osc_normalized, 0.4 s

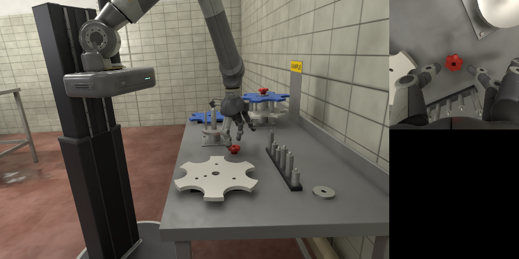R 452 236 63, 0 0 -100, 14 99 0, 61, tips 0 -43 175, 30 124 158, 0 41 178, -30 123 159. Base. Camera 775 -623 401, -48 82 -30, 87 48 -7

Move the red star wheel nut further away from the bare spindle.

[0.006, 0.001, -0.120, 0.000, 0.000, 0.000, 0.26, 0.000, 0.028, 0.000, 0.000, 0.000, 0.000, 0.000, -0.031, 0.003, 0.000, 0.000, 0.000, 0.000, 0.000, 0.000]
